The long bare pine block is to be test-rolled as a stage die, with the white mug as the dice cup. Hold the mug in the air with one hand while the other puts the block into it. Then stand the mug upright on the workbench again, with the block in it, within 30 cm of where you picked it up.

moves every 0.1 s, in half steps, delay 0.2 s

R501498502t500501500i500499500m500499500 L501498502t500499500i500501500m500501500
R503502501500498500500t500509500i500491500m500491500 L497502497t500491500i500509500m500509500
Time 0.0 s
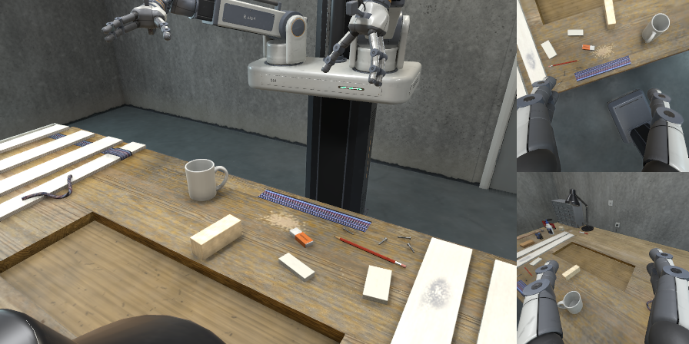C528 R422530496494528404400494504126t500425646i512574647m488574647e447519568 L550551465466591477442499581126t500575645i512426647m488426647e576506501

R506510500502496499500t500512500i500488500m500488500 L489506489499500503500t500488500i500512500m500512500
R509526496504492500500t500508500i500495500m500495500 L473518476497498503500t500489500i500511500m500511500
R514540492505488502500t500509502i500494501m500494501 L455530464496496506500t500492500i500511500m500511500
R518554491507486501500t500499500i500497500m500497500 L440540453494496507500t500493500i500511500m500511500
R522562491509484501500t500499499i500497499m500497499 L432546450493494509500t500494500i500511500m500511500
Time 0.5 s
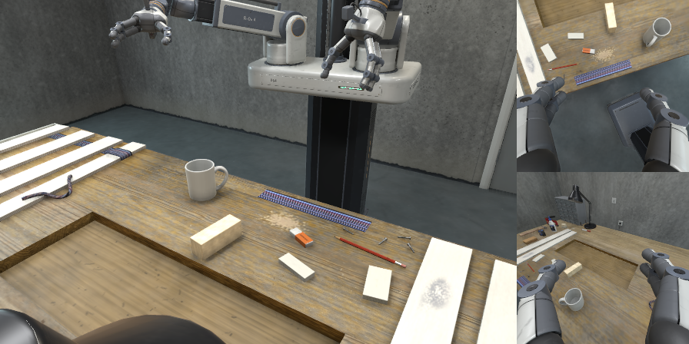C528 R423535496498530405400494500111t500436646i512564647m488564647e446521567 L546554461465590475441499581106t500563646i512439647m488439647e575507499

R525564492509482501500t500500498 L429552451493494509500t500494500i500511500m500511500
R525566492507482501500t500513501i500491501m500491501 L427556454493494509500t500494500i500510500m500510500
R523566493507482501500t500501500i500499500m500499500 L427558454493494509500t500493500i500504500m500504500
R523566493509482501500i500502500m500502500 L427560458493494509500t500492500i500503500m500503500
R523566493511480500500 L427562463491496510500t500500499i500501500m500501500
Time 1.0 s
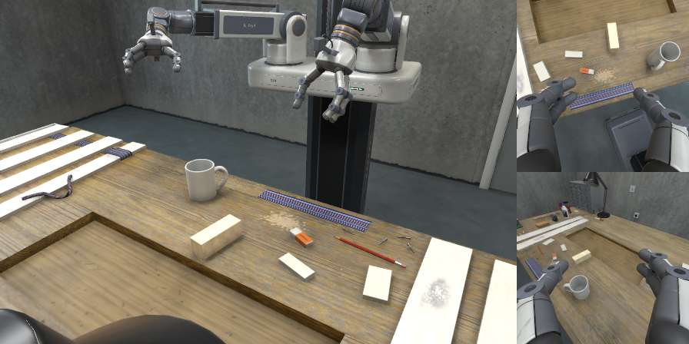C528 R429550493511536407401493486101t500440646i512559647m488559647e444531564 L529567449460587470438499578083t500554646i512454647m488454647e562519490

R522568491509480501500 L427564465490496508500t500493500i500510499m500510499
R524570490510480503500 L428566466493494509500t500498500i500501500m500501500
R526572490510480503500 L430568470493494509500t500496500
R527574487512480502500 L433572473491494510500t500498500
R527576487512478502500 L434574475492492512500
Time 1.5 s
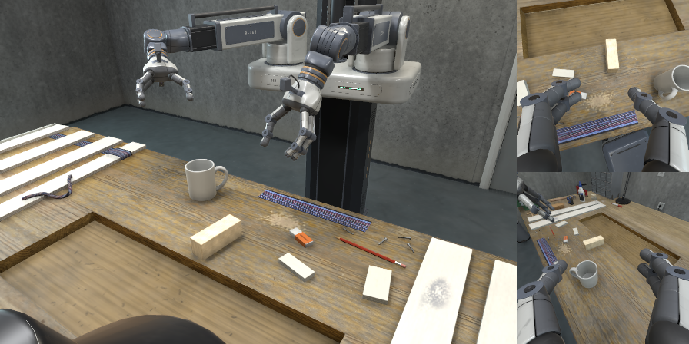C528 R436572491528544415406494466105t500438646i512560647m488560647e440543558 L507586437455581462434498575069t500546646i512460647m488460647e548535484

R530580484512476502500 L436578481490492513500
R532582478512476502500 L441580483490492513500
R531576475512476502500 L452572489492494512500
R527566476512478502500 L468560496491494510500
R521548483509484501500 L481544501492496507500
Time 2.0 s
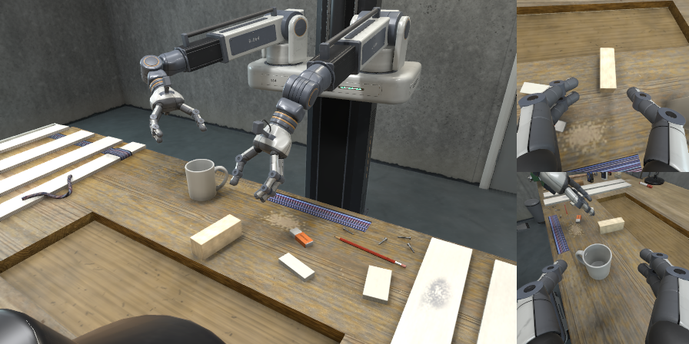C528 R444594486544552427415497447105t500438646i512560647m488560647e437556547 L490607431450572452429497571070t500544646i512457647m488457647e535556481

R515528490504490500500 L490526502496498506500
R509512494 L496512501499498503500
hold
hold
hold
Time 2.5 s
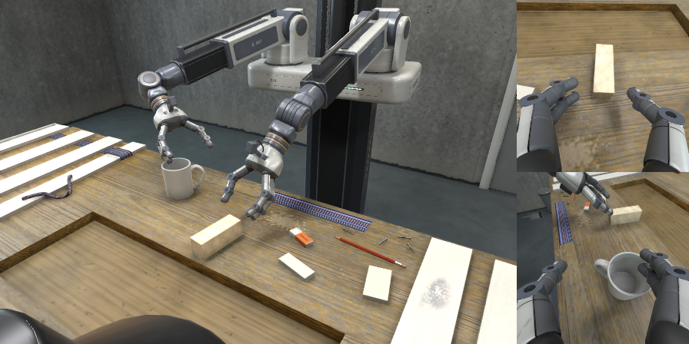C528 R448604482551556435421500438105t500438646i512560647m488560647e436564538 L486616430448568448427497569070t500544646i512457647m488457647e531568482

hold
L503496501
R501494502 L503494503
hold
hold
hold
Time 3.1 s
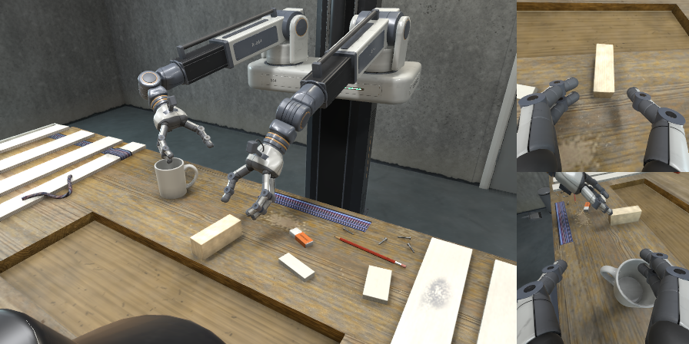C528 R448603482551556435421500438105t500438646i512560647m488560647e436564538 L486616431448568448427497569070t500544646i512457647m488457647e531568483

R493496505
R483496507
R463492511
R446488515
R433486521
R429486522
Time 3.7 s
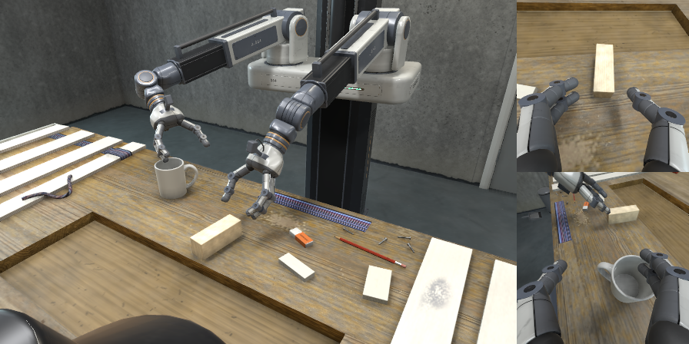C528 R444603483551556435421500438105t500438646i512560647m488560647e432563539 L486616431448568448427497569070t500544646i512457647m488457647e532568483

R438492517
R454502508
R474508500
R492510497
R501506497
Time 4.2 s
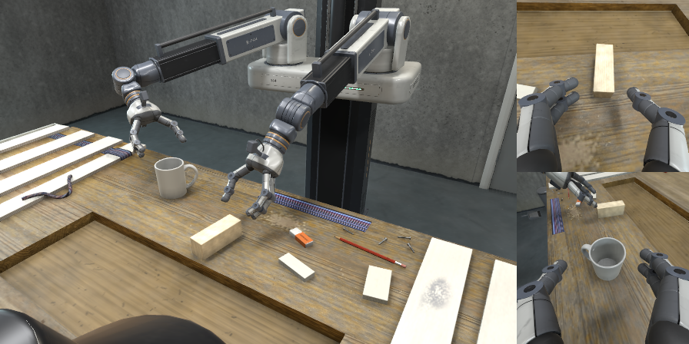C528 R427601487551556435421500438105t500438646i512560647m488560647e417563541 L486616431448568448427497569070t500544646i512457647m488457647e532568483

hold
hold
hold
R505504496t500506500i500496500m500496500 L499502498t500495500i500505500m500505500
R511516489 L497510497
R519534477i500496500m500496500 L491524495
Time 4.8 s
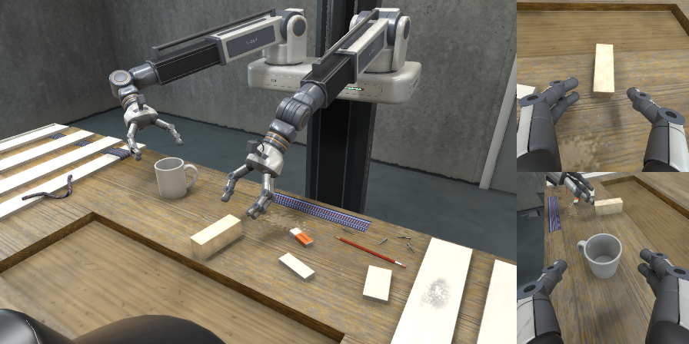C528 R426603487551556435421500438105t500438646i512560647m488560647e416564540 L486616431448568448427497569069t500544646i512457647m488457647e532568483

R525548471i500496500m500496500 L488536492t500495500i500505500m500505500
R528554467t500501500i500496500m500496500 L487542490t500495500i500505500m500505500
R527552470t500502500i500496500m500496500 L487538490t500495500i500505500m500505500
R521538477t500503500i500496500m500496500 L490528491t500495500i500505500m500505500
R516524485t500503500i500496500m500496500 L493516494t500494500i500505500m500505500
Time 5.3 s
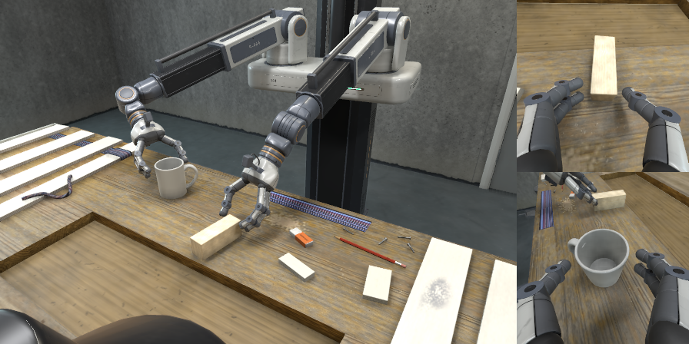C528 R431615479551556435421500438093t500444646i512554647m488554647e419573535 L483625428448568448427497569054t500536646i512465647m488465647e529574480

R508510493t500503500i500495500m500495500 L497506499t500494500i500506500m500506500
R506504498t500503500i500495500m500495500 L500500500t500494500i500506500m500506500
Rt500503500i500495500m500495500 Lt500494500i500506500m500506500
Rt500503500i500495500m500495500 Lt500494500i500506500m500506500
Rt500503500i500495500m500495500 L503498501t500499500i500506500m500501500
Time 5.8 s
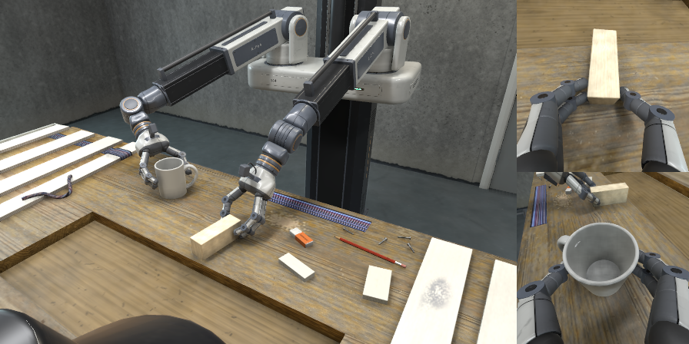C528 R434620476551556435421500438082t500448646i512548647m488548647e422579531 L481628427448568448427497569038t500528646i512472647m488472647e527578478

Rt500504500i500495500m500495500 Lt500486495i500510497m500511497
Rt500504500i500495500m500500499 Lt500473489i500520493m500521493
Rt500504500i500495500m500501500 Lt500463481i500528488m500528488
Rt500500499i500499500m500499500
Rt500514499i500489499m500488499 Lm500529489
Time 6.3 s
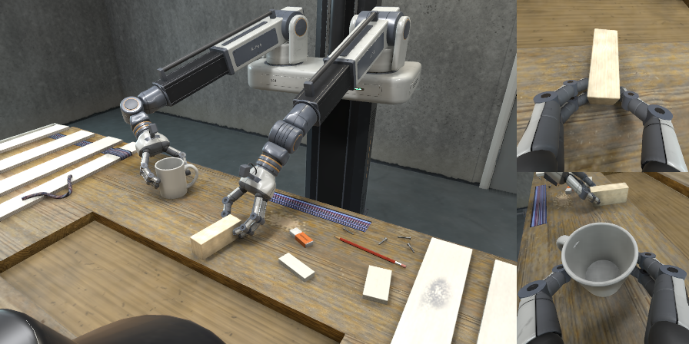C528 R434620476551556435421500438073t500452646i512542647m488543646e422579531 L481628427448568448427497569033t500525645i512475647m488475647e527579478

Rt500529495i500478496m500477497 Li500528489
Rt500539491i500470493m500470494
R501494502 L501494502
R501490502t500539489i500468492m500468493 L501488502
R501480502 L499478503503498501500
R503470501499500503500t500539490 L500466504507496501500
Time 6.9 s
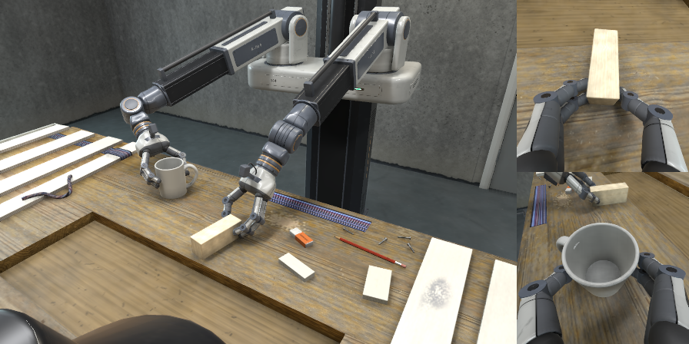C528 R434620476551556435421500438068t500455645i512540647m488541646e422579531 L481628427448568448427497569032t500524645i512475647m488475647e527579478

R503464501498500505500 L497454508515494500500
R503462501497500508500 L496448510522490502500
R501466502495500509500 L494450511525488503500
R503470501495502509500 L496456510522490502500
R503476501 L497466508516494502500
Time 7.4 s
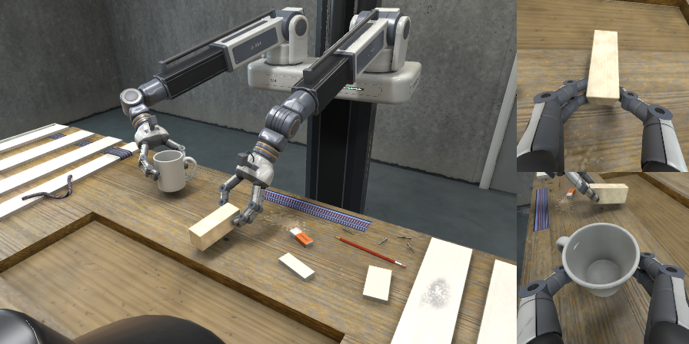C528 R434614476549557434421497438068t500456645i512540647m488541646e423573532 L481620428450573453424489564032t500524645i512475647m488475647e525569477

R503482501499500503500 L498476505510496503500
R501488502 L499486503
L501492502
hold
hold
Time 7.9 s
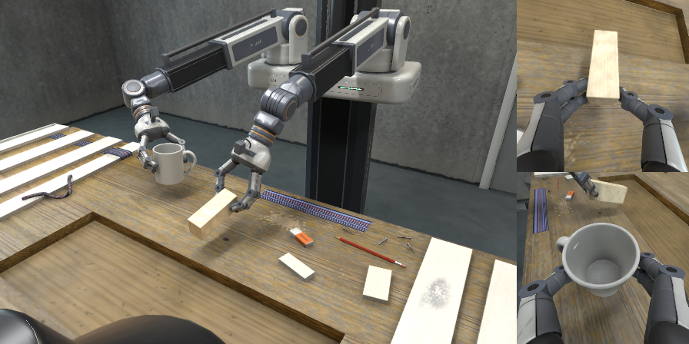C528 R434609476546558432421492439068t500456645i512540647m488541646e425568533 L479613430452578460421480558032t500524645i512475647m488475647e523560475

R501496502498500501500 L501488502504498500500
R501494502 L500476504509494501500
R503490501497502503500 L496458512518490501500
R503488501498502505500 L490442519527488502500
R503488501498502505500 L487432527531486503500
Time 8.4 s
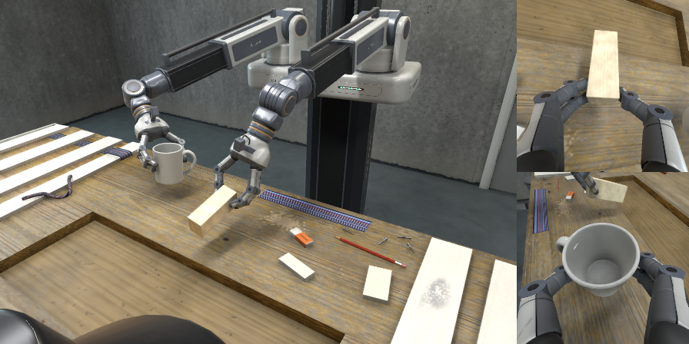C528 R434609476546557432421491439068t500456645i512540647m488541646e425568533 L479610431453580463419477554032t500524645i512475647m488475647e523558474

R503488501496502506500 L483430533534486504500
R504486500496502506500 L479432539534486504500t500466483i500529488
R504486499496502506500 L476434542536486503500
R502488499496504506500 L476436547536484503500
R503488501496504506500 L475438549534484504500
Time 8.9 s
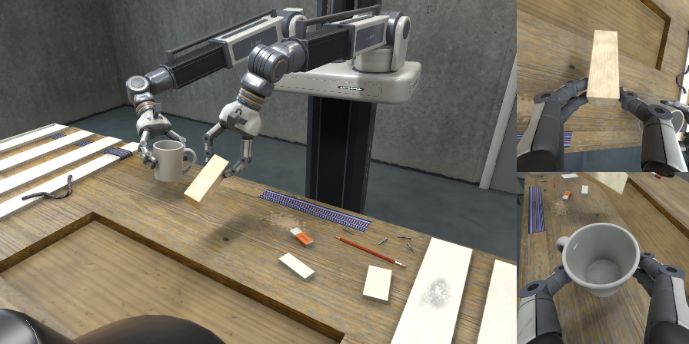C528 R435606475541558429421485441068t500456645i512540647m488541646e428566535 L474593439454587481414462534032t500524645i512475647m488475647e518541471

R504486500498502505500 L473440552534486504500
R504486499498502505500 L470442555534486504500
R504488499496502506500 L470446555534484504500
R504488500496502506500 L471450557535484501500
R504488500496502506500 L472452554536486503500
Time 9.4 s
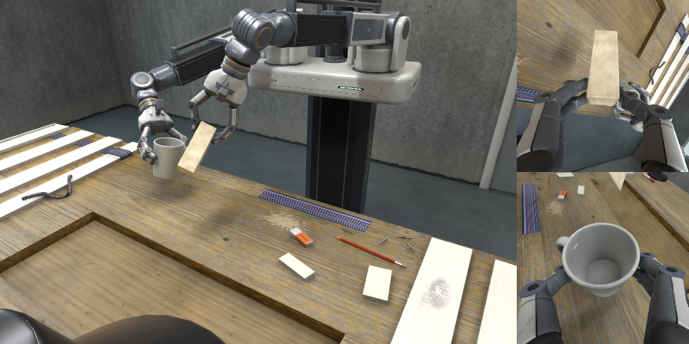C528 R435604475536558427420479444068t500456645i512540647m488541646e431564536 L467578453453588503412453507032t500524645i512475647m488475647e512527471

R506488498496502506500 L470456553534486504500
R506488498496502506500 L472460552534486504500
R504488499498502505500 L475464549534484504500
R504486499498504505500 L477470544536484503500
R504486499496504506500 L477474539536486503500
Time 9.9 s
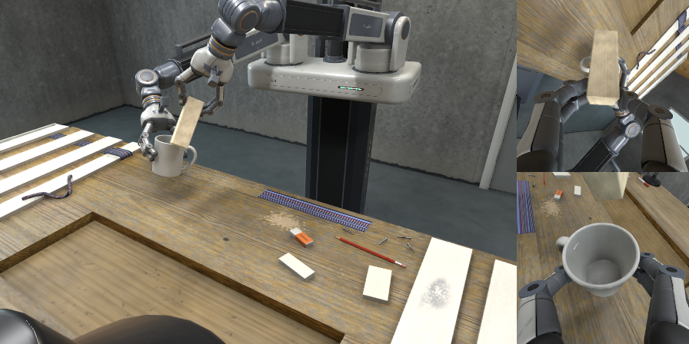C528 R435602474532557424420473446068t500456645i512540647m488541646e435563537 L458567467450583524414454480032t500524645i512475647m488475647e506519472

R504488500496502506500 L479478534534486504500
R504488499496502506500 L484482530531486503500
R504488499498502505500 L489488522529488503500
R504490500497502503500 L493492514525490503500
R503492501 L497496508516492502500
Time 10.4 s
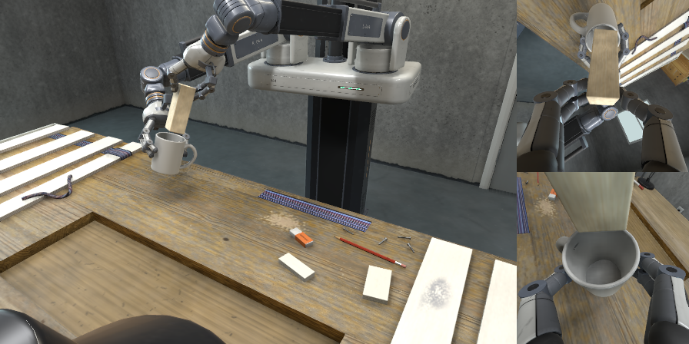C528 R436600473527556422421467449068t500456645i512540647m488541646e438561538 L452562477444572540419462455032t500524645i512475647m488475647e503520472

R503492501499500503500 L500496504509494501500
L501496502504498500500
hold
hold
L503500501
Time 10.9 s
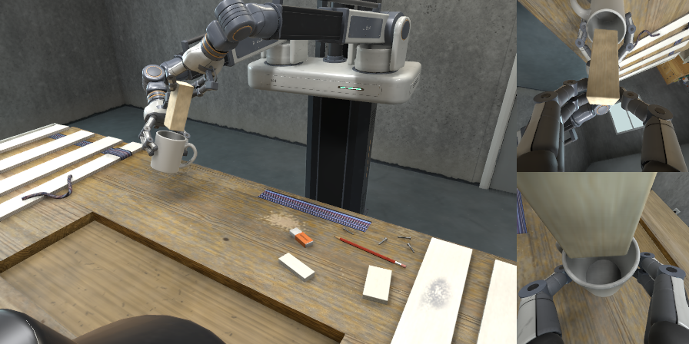C528 R436599473525556421421465450068t500456645i512540647m488541646e439560538 L451561478441567545422467446032t500524645i512475647m488475647e504523470

L500502500
L497510499498498501500
L493518499
L490532496497500499500
L486542493
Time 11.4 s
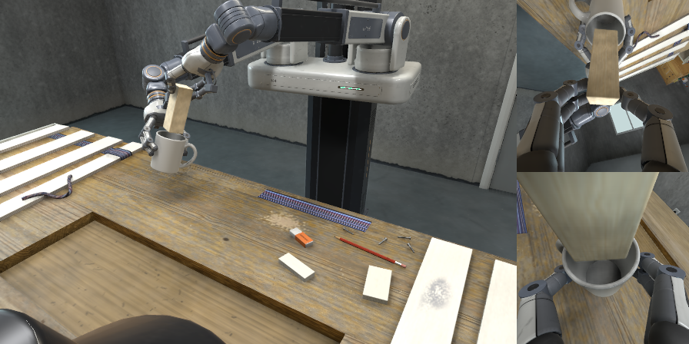C528 R436599473526556421421465450068t500456645i512540647m488541646e439560538 L450563478440567544423467446032t500524645i512475647m488475647e503524470

L484554492
L481560490
L481558490
L484552492
L490538496
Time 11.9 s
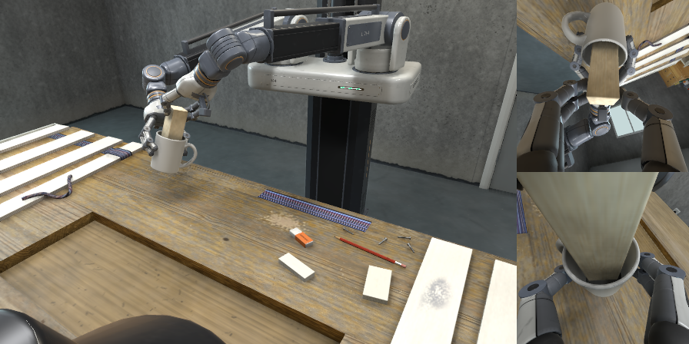C528 R436599473526556421421465450068t500456645i512540647m488541646e439560538 L446577475441568544422467447032t500524645i512475647m488475647e499534468

L494522496
L497510499
L500502500
hold
L503496501
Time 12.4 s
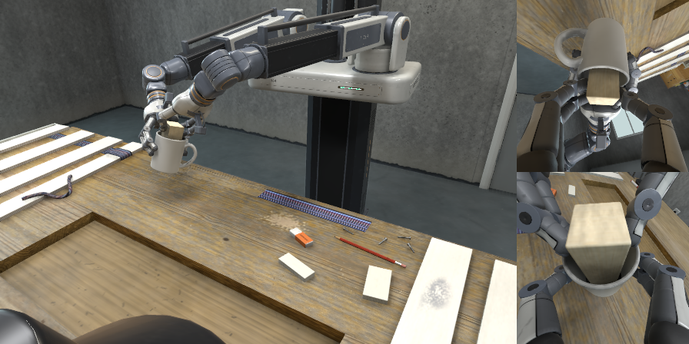C528 R436599473526556421421465450068t500456645i512540647m488541646e439560538 L443586474441568544422467447032t500524645i512475647m488475647e496543466

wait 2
Lt500482494i500516495m500515495
Lt500499500i500501500m500501500
Lt500501500i500499500m500499500
Lt500502500i500498500m500498500
Lt500503500i500497500m500497500
L501498502t500508500i500492500m500493500
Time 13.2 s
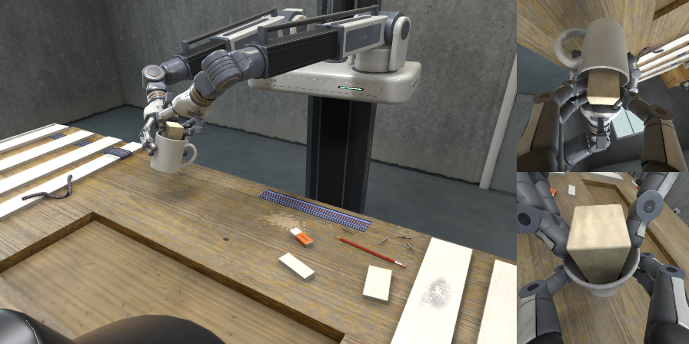C528 R436599473526556421421465450068t500456645i512540647m488541646e439560538 L443586474441568544422467447036t500527645i512473647m488473647e496543466

Lt500511500i500488500m500490500
Li500492500
Li500493499
R501494502 Lm500498500
L503498501i500494500
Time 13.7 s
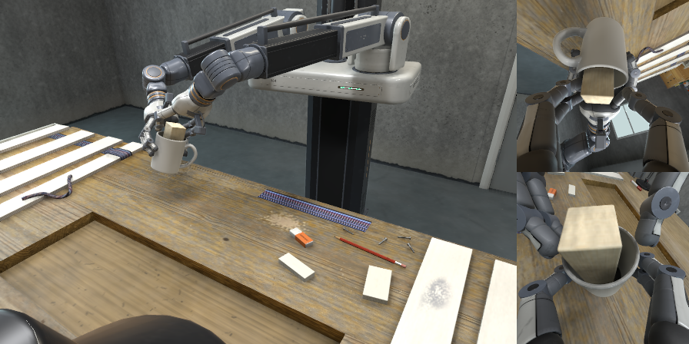C528 R436599473526556421421465450068t500456645i512540647m488541646e439560538 L443586474441568544422467447056t500538645i512465647m488463647e496543466

hold
L504496500i500495500
L506492500i500495500
R501498502501500497500 L512482497i500496500
R499508503502500495500 L521466494i500501500
R497518503506500489500 L533446491
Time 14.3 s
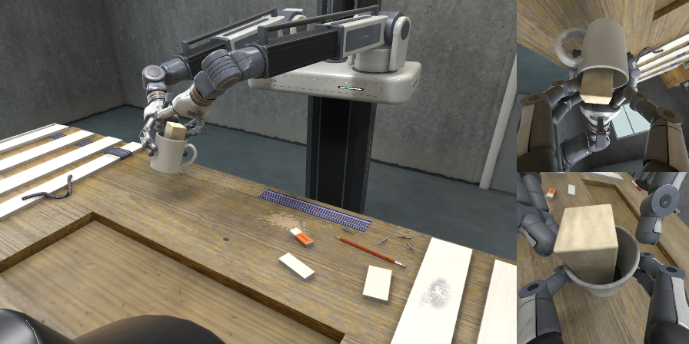C528 R436599473525556421421465450068t500456645i512540647m488541646e439560538 L443585474441568544422467447060t500539645i512461646m488462647e496543466

R495524504511498480500 L542428487i500503500
R494532507516498474500 L545424484
R493542509518498469500 L542434485
R496550510517498472500 L530450490
R497556510513500478500 L519466494
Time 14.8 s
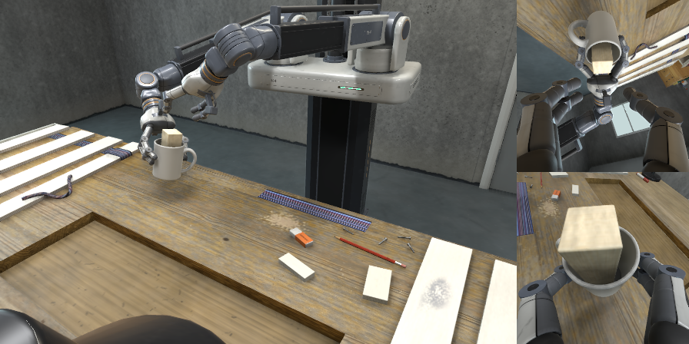C528 R435605474534558426418480447068t500456645i512540647m488541646e433565535 L452571470441568544422467447059t500539645i512462646m488462647e504531464

R499552507507500486500 L510480498
R500536504
R501518504
R501506504 L503498503
R501500502
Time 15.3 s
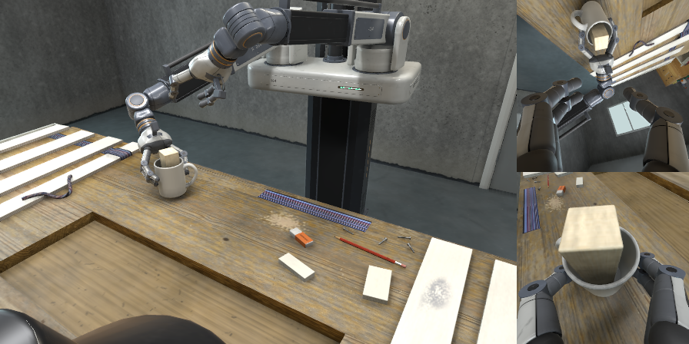C528 R434619475545558431416500445068t500456645i512540647m488541646e426577533 L456564469441568544422467447059t500539645i512462646m488462647e508524462

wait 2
R503502501t500520498i500483498m500483498
Rt500501500i500499500m500499500
Rt500499500i500501500m500501500
Rt500498500i500502500m500502500
Rt500497500i500503500m500503500
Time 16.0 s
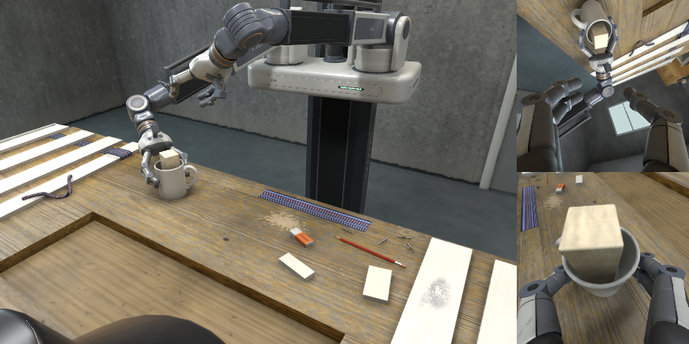C528 R434620475544558431416499445069t500455645i512541647m488542646e426578533 L456564469441568544422467447059t500539645i512462646m488462647e508525462

Rt500493500i500509500m500508500
Rt500487500i500515500m500514500
Rt500490500
Rt500495500m500507500
hold
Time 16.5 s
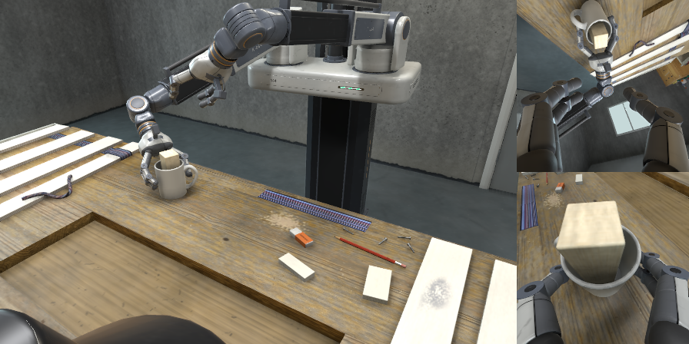C528 R434621475544558431416499445087t500446645i512550647m488551647e426578533 L456564469441568544422467447059t500539645i512462646m488462647e508524462

hold
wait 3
R501494502
R498492505
R493486514
R488476524
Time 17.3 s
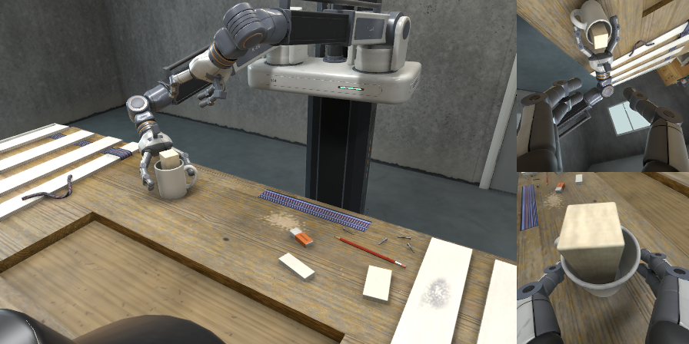C528 R434621475544558431416499445099t500442645i512557647m488557647e426578533 L456564469441568544422467447059t500539645i512462646m488462647e508524462

R480458536
R471442546
R469432551
R471428551
R474434543
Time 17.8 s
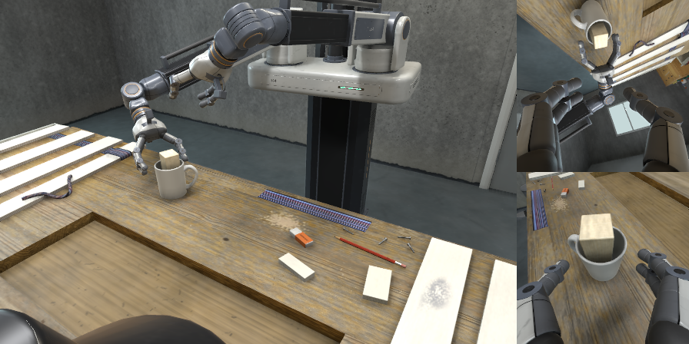C528 R429611484544558431416499445099t500442645i512557647m488557647e422571539 L456564469441568544422467447059t500539645i512462646m488462647e508524462

R478446537
R485460528
R492474516
R497484508
R498492505
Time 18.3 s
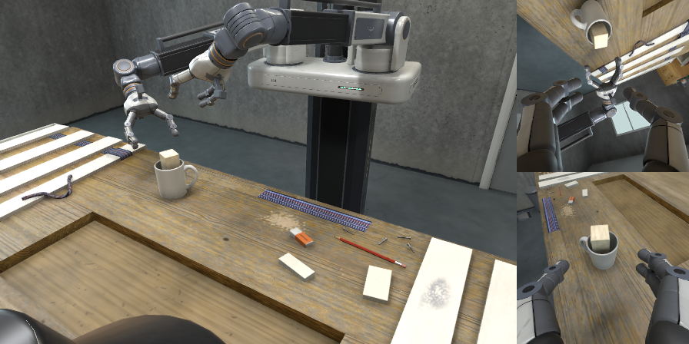C528 R423597494544558431416499445099t500442645i512557647m488557647e417559548 L456564469441568544422467447059t500539645i512462646m488462647e508525462

hold
hold
hold
hold
R503496501
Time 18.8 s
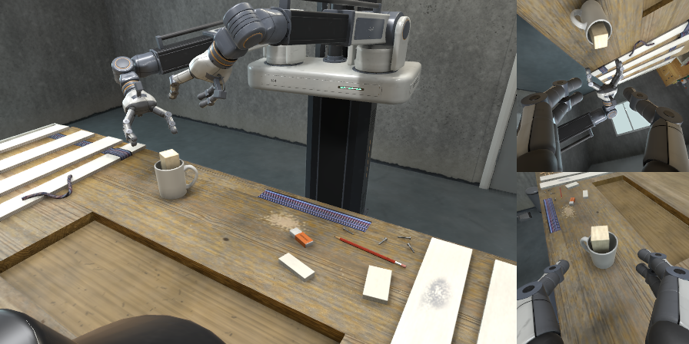C528 R422596494544558431416499445099t500442645i512557647m488557647e417557549 L456564469441568544422467447059t500539645i512462646m488462647e508524462

hold
hold
hold
hold
hold
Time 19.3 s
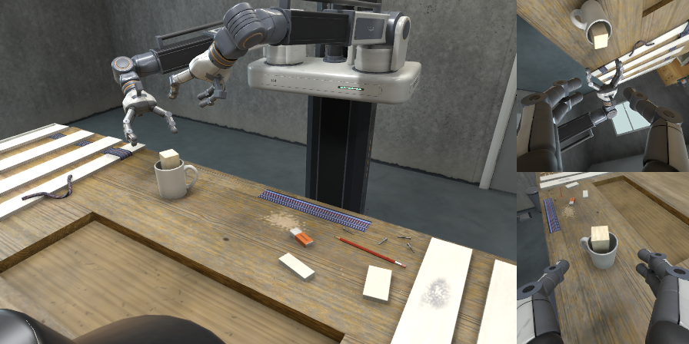C528 R422596494544558431416499445099t500442645i512557647m488557647e417557549 L456564469441568544422467447059t500539645i512462646m488462647e508524462

done
